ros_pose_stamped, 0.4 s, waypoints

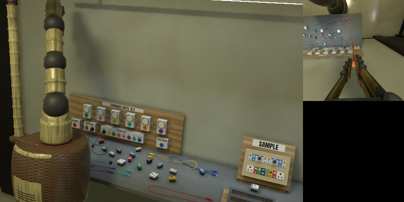R 569 385 838, 25 -1 -97, 1 100 0, 11. Base. Camera -1093 -902 968, 91 32 -27, 35 -93 8
pose: {position: {x: 0.5694, y: 0.3853, z: 0.8380}, orientation: {x: 0.006, y: 0.992, z: -0.002, w: 0.123}}
gripper: {position: 0.0106}
base: {forward: 0.0000, left: 0.0000, turn_left: 0.000}

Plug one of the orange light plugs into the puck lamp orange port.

pose: {position: {x: 0.5692, y: 0.3853, z: 0.8383}, orientation: {x: 0.006, y: 0.992, z: -0.002, w: 0.123}}
gripper: {position: 0.0001}
